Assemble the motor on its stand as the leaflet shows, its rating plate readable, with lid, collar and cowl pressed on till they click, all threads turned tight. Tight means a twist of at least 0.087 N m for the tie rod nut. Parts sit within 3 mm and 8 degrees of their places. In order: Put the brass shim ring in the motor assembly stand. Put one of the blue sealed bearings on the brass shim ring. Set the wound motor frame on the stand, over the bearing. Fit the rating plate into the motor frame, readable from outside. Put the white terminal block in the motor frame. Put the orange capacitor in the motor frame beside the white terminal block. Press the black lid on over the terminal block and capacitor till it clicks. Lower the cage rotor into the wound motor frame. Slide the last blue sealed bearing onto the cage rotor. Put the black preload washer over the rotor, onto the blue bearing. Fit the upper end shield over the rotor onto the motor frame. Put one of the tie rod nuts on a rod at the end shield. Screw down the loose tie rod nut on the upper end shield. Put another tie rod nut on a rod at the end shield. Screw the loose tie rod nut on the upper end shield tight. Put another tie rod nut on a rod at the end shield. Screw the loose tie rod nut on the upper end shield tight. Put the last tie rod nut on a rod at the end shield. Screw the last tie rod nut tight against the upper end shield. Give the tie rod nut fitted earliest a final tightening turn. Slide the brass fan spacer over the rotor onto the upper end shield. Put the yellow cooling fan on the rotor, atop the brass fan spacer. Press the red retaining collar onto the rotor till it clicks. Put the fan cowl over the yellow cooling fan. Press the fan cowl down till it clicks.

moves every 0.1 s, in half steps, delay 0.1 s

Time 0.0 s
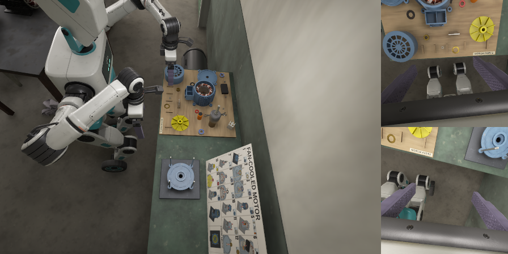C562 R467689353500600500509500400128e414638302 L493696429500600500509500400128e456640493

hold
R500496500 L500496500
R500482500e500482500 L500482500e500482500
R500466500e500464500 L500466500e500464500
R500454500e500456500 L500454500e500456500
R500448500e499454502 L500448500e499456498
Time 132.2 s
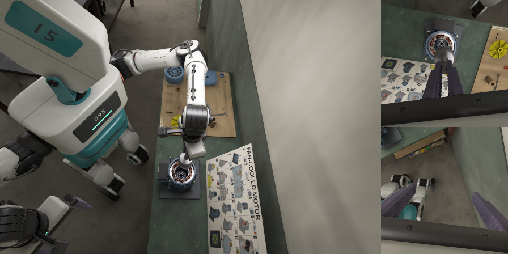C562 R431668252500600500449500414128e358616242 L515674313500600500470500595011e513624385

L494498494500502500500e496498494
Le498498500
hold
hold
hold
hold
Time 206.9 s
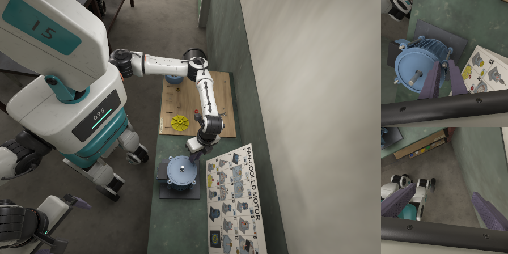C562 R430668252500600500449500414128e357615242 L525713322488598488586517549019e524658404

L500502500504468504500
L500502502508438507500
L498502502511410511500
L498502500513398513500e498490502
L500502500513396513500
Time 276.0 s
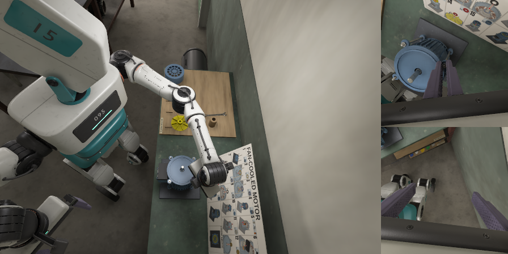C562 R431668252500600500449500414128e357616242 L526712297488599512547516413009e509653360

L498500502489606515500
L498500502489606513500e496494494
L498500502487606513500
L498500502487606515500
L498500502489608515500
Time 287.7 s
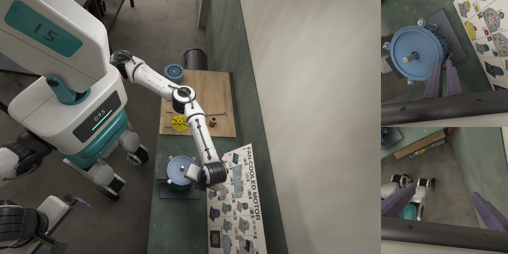C562 R431668252500600500449500414128e358616242 L526713297488599512593516466009e510653360

hold
hold
L498500502498520504500
L498500502496544506500
L498500502491574509500
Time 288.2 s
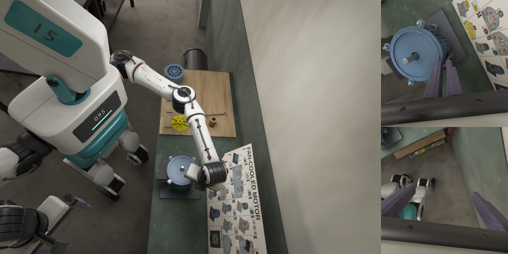C562 R431668252500600500449500414128e358616242 L526713297488599512592516464009e510653360

L498500502489600513500e498498500
L498500502487612515500
L498500502487616515500
L498500502487616515500
L498500502487616515500e498496496
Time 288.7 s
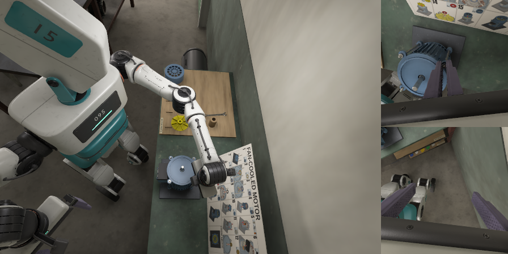C562 R431668252500600500449500414128e358616242 L526713297488599512522514403009e510654360

L498500502487616515500
L498500504487614515500
L498500504487614515500
L498500504487616515500
L498500504487616515500e498496494
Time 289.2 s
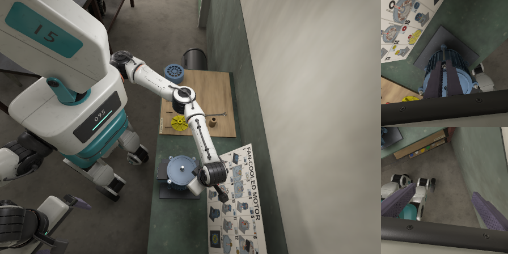C562 R431668252500600500449500414128e358616243 L526713297488599512431500428009e510654360

L498500504487616515500
L498500504487614515500
L498500504487614515500
L498500504487616515500
L500500504487616515500e500498498
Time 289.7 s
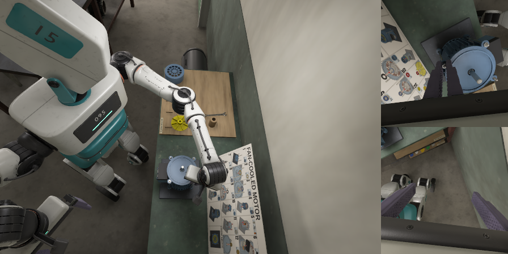C562 R431668252500600500449500414128e358616243 L525713297488599512409484539009e509655360

L500500504487616515500
L500500504487614515500
L500500504487614515500
L500500504487616515500e500496498
L500500502487616515500
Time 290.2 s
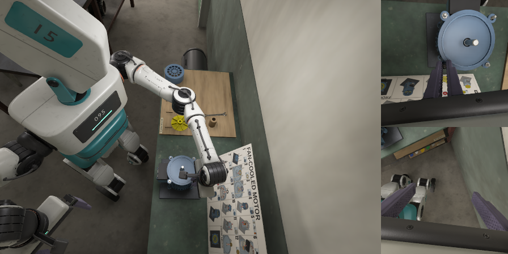C562 R431668252500600500449500414128e358616243 L525713297488599512495488599009e510655360

L500500502487610513510
L500500502489588511500
L500500502493562510500
L500500502498532504500
L498500500500504500500
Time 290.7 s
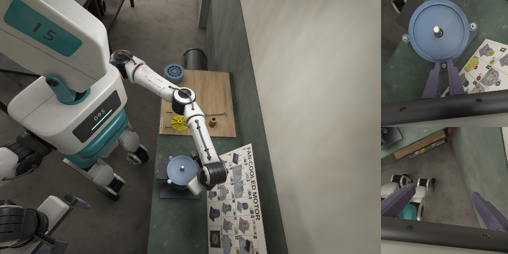C562 R431668252500600500449500414128e358616242 L525713297487598512576501565019e509655359

L500502500502484498500
L500502500504468496500
L500500500507438492500e502494500
L500500500511410489500
L502500500513398487500
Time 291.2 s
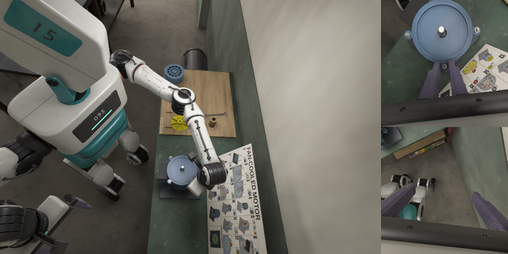C562 R431668252500600500449500414128e358616242 L525713297487598513558497581019e509655359

L500500502513396487500
L500500502513396487500e502496500
L500500500515396487500
L502502500515396487500
L500502500513396487500
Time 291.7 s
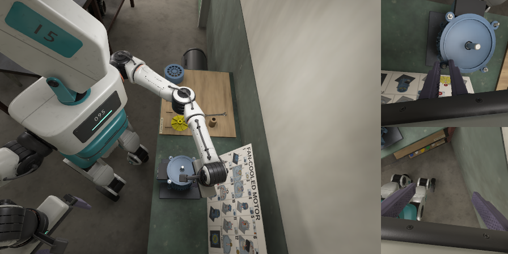C562 R430668252500600500449500414128e358616243 L525713297488598513463484592019e509655359

L500502502513394487500e504496504
L502502502513394487500
L502502502515396487500
L500502500515396487500
L498500498513396487500
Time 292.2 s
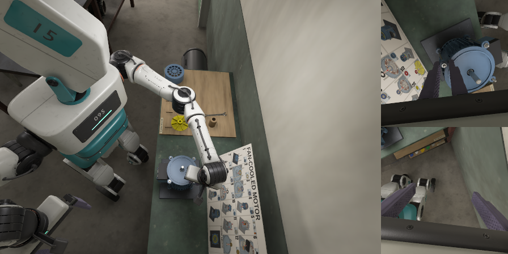C562 R430668252500600500449500414128e358616242 L525713297488598512404485525019e509654360

L498500498513396487500e500496504
L500500500513396487500
L500500500513396487500
L500500500513396487500
L500500500513396487500e500494502
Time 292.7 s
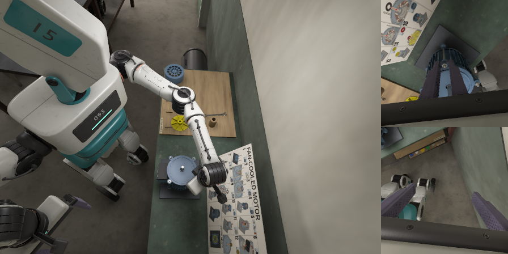C562 R430668252500600500449500414128e358616242 L525713297488598513434501425019e509654359

L500500500513396487500
L502500500513396487500
L500502500513396487500
L500502500513396487500
L500502500513394487500e500494500
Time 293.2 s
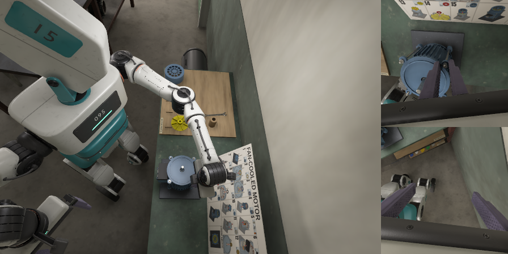C562 R431668252500600500449500414128e358616243 L525713297488598513528516405019e509654359

L500502502513398487488
L502502502511418489500
L502502502507440492500
L502502500504468496500
L500502500502490500500
